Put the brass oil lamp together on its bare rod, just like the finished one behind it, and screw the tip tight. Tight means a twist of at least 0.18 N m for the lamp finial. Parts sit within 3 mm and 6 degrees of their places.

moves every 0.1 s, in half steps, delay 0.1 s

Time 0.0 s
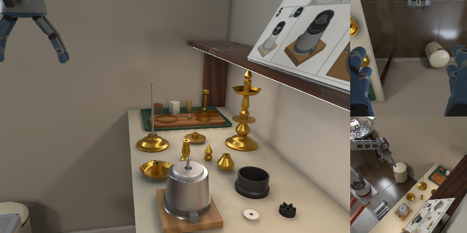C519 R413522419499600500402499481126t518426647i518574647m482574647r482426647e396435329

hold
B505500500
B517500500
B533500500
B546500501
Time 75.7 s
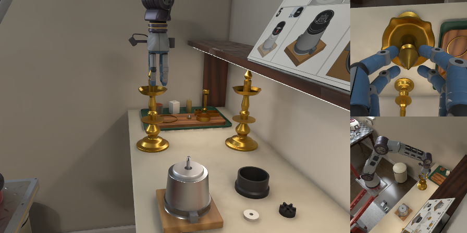C519 R486547477499600501473499596030t518477647i518523646m482522646r482478646e429451409

R489500515500388500500
R487498511500388500500
R484500509500388500500
R482500505500388500500
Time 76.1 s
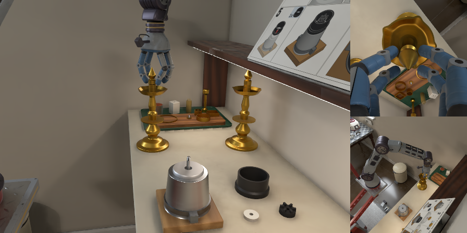C519 R483547480499600500410499544030t518477647i518523646m482522646r482478646e428451411

R484500501500392500500
R486500499500412500500
R490500499500436500500
R494500500500464500500
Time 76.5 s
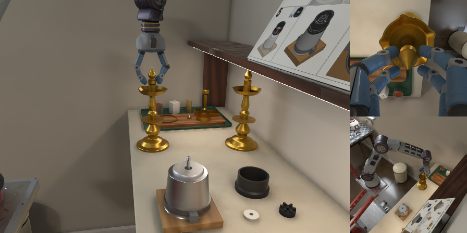C519 R480547480500600500403500474030t518477647i518523646m482522646r482478646e426450411

R498500500
hold
hold
Rt500504499i500497500m500497500r500503500
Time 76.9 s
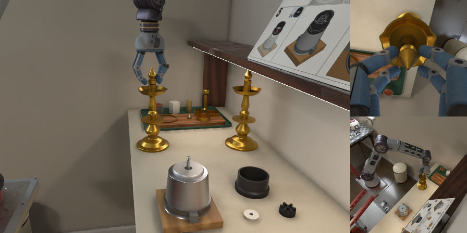C519 R479547480500600500407500464030t518477647i518523646m482522646r482478646e425450411

R500500498500500502500t500508499i500494500m500494500r500507500
Rt500511500i500490500m500491500r500510500
Rt501500500i500498500m500499500r500501500
Rt500507496i500489495m500490495r500510495
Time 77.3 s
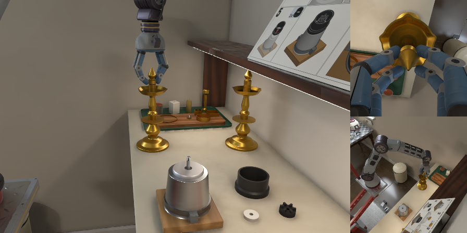C519 R479547480499600500407499464019t518482647i518518647m482516646r482485647e426450410

R500500500500504500500t500519490i500473486m500476487r500524487
R504500502500524500500t500530484i500461476m500463477r500537476
R508498504500548500500t500528484i500463477m500472482r500528482
R512498501500578500500t500530484i500461476m500473483r500527483
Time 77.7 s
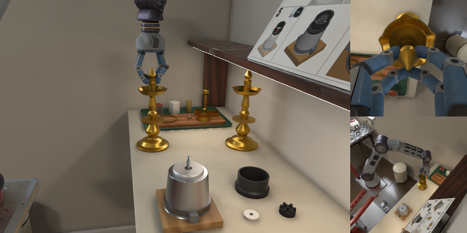C519 R480547481499600500402499482016t518484645i518516645m482505640r482495641e426451411

R516498499500600498500
R518498497500610498500
R516498493500612500500r500527482
R513498489500614500500
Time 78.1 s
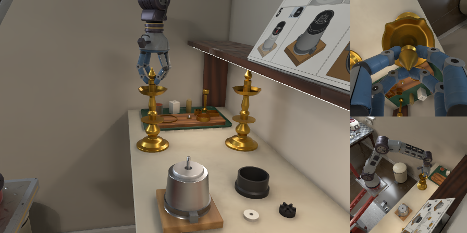C519 R483547480499600501412499548016t518484645i518516645m482505641r482495641e427451411

R513498487500614500500
R509498485500612500500
R507498484500612500500
R503498482500612500500
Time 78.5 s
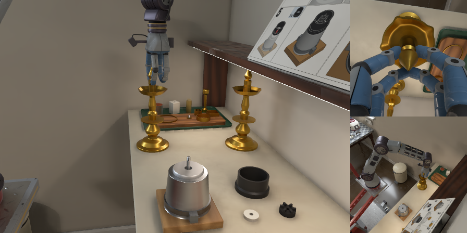C519 R485547477500600501478499598016t518484645i518516645m482505641r482495641e428451410

R499498482500612500500
R495498482500614500500
R493498484500614500500
R489498487500612500500
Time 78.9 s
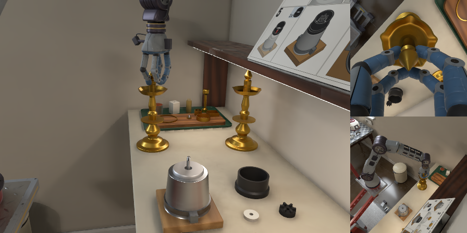C519 R484547473500600501567499574016t518484645i518516645m482505641r482495641e427449407

R485498489500612500500
R486498493500612500500
R484498495500612502500
R484498499500614502500
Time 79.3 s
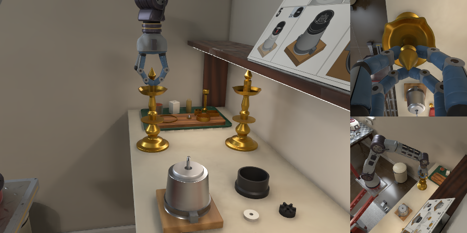C519 R481547472500600501600500500016t518484645i518516645m482505641r482495641e424447405

R484498503500614500500
R484500505500612500500
R486500509500612500500
R489498513500614500500
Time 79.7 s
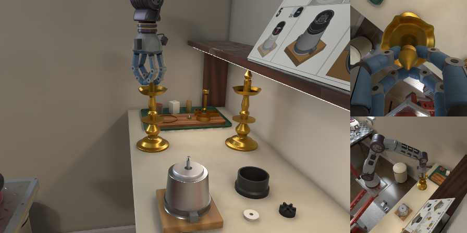C519 R478547473500600501574501432016t518484645i518516645m482505641r482495641e423447405

R491498515500614500500
R495500514500612500500
R499500516500608500500
R501498512498590500500
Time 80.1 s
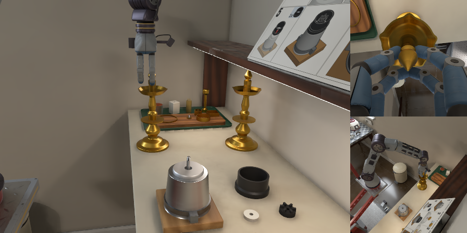C519 R477547476500600501499501400016t518484645i518516645m482505641r482495641e423447407

R500498508500566500500
R500500504500536500500
hold
hold
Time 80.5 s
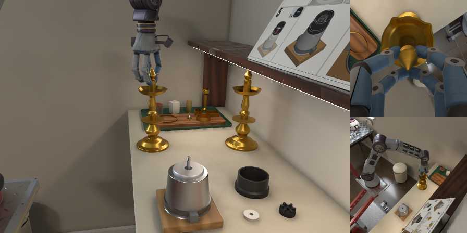C519 R477547478500600500459500409016t518484645i518516645m482505641r482495641e424448408

Rt500523489i500469484m500479488r500521487
Rt500508497i500488496m500492496r500508496
Rt500499500i500500501m500499500r500500501
R498500498500496500500i500501500m500501500r500499500
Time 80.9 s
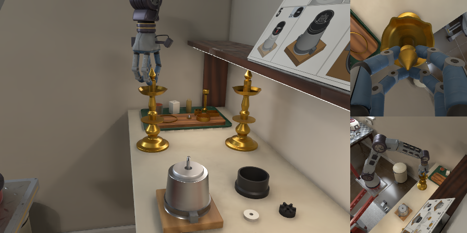C519 R477547478500600500459500409018t518483646i518516646m482506642r482495642e424448408

R498500496500476500500
R498502492500452500500t500500499i500501499m500500499r500500499
R497502488500424500500t500498500i500503500m500502500r500498500
R499500484500400500500t500497500i500503500
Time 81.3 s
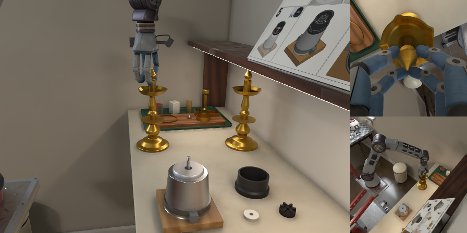C519 R477548477500600500483500401022t518480646i518518646m482507642r482493642e423448408

R503500482500390500500i500503500m500502500r500498500
R507500484500388500500i500501500m500503501r500497501
R511500485500388500500i500501500m500509502r500491502
R513500487500386500500m500510503r500489503
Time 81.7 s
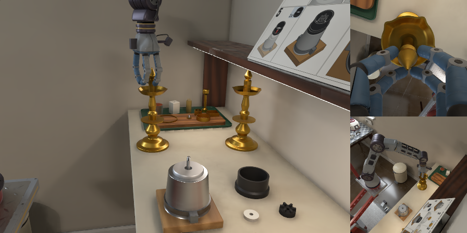C519 R478547473500600501569500427027t518478646i518521646m482511643r482489643e423447405

R516500491500386500500m500510503r500490503
R516500495500388500500i500501501m500507503
R518500497500388500500r500496502
R518500501500388500500t500500501r500498501
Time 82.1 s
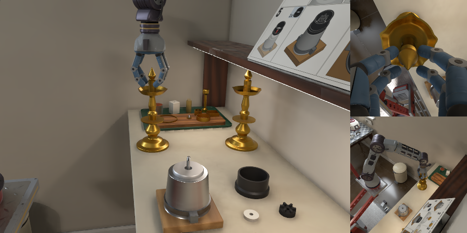C519 R481547471500600501600500493028t518478646i518522646m482521646r482479646e424447405

R518500505500388500500
R517500509500388500500r500499500
R513500511500388500500
R511500515500386500500
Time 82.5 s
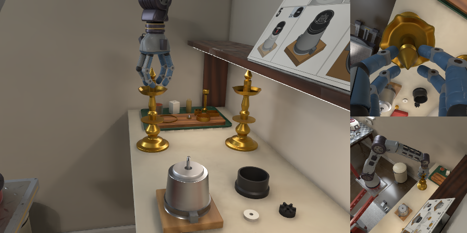C519 R485547473500600501564499577029t518478647i518523647m482522647r482478647e427449407

R507500518500386500500
R503500518500388500500
R499500518500388500500
R497500518500388500500
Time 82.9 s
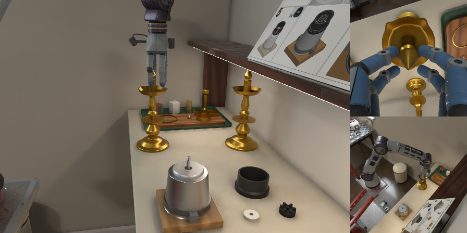C519 R486547476499600501495499600029t518478647i518523647m482522647r482477647e428450409

R493498516500388500500
R489500513500388500500
R487500511500388500500
R484500509500388500500
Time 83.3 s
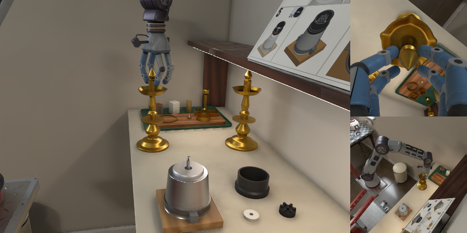C519 R483547480499600500416499554029t518478647i518522647m482522647r482477647e428451411

R482498507500388500500
R482500503500392500500
R486500499500410500500
R490500497500436500500
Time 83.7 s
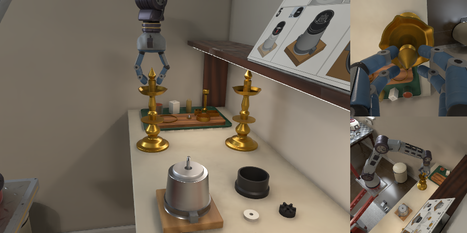C519 R480547481500600500401500486029t518478647i518523647m482522647r482477647e426451411

R496500498500466500500
hold
hold
hold
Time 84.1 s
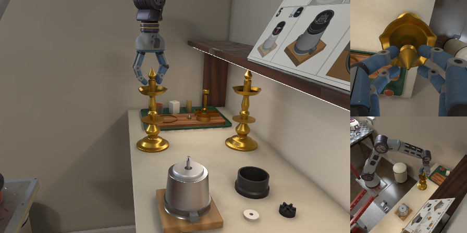C519 R479547480500600500406500465029t518478647i518523647m482522647r482477647e426450411

R498500500500500502500t500504500i500496500m500497500r500504500
Rt500508500i500493500m500493500r500507500
Rt500506500i500490500m500490500r500510500
Rt500501499i500495500m500495500r500505500
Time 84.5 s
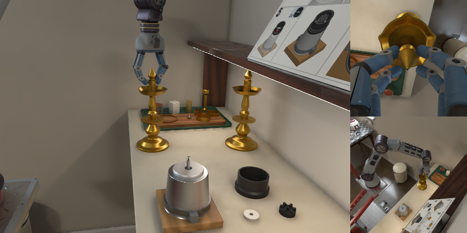C519 R479547480499600500406499465020t518482648i518518647m482517647r482483647e426450411

R500500500i500500499m500495500r500505500
R500500500500504500500t500510497i500490496m500492497r500508497
R504500502500524500500t500522491i500473487m500476488r500524488
R508500502500550500500t500532484i500460476m500465477r500535477
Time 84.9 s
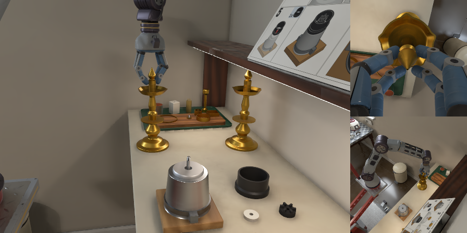C519 R479547480499600500405499468019t518482647i518516647m482510645r482490645e426450411

R512500501500580498500t500533481i500457472m500468477r500532477
R516500499500602498500t500532482
R518500495500612500500m500470479r500530479
R518500491500614500500
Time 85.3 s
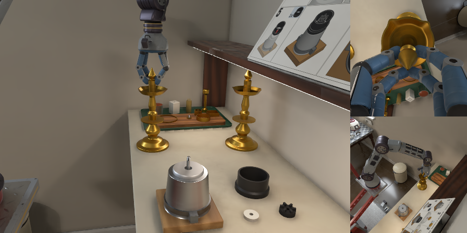C519 R482547481499600500405499531016t518484646i518516646m482504642r482495642e427451411

R513500489500614500500
R511500485500614500500
R509500483500614500500
R505500482500614500500
